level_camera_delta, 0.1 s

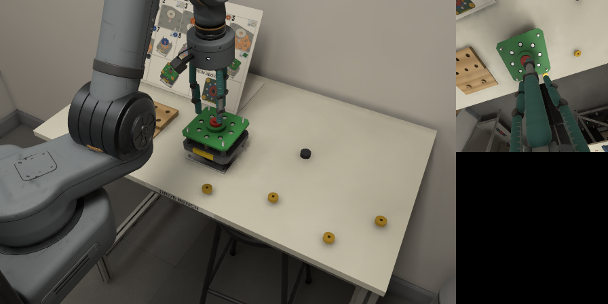R -33 616 798, 1 100 1, 100 -1 -9, 56. Base. Camera 781, 0 69 73, 100 0 0

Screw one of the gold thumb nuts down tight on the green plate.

R493517449499457500482 B500500500
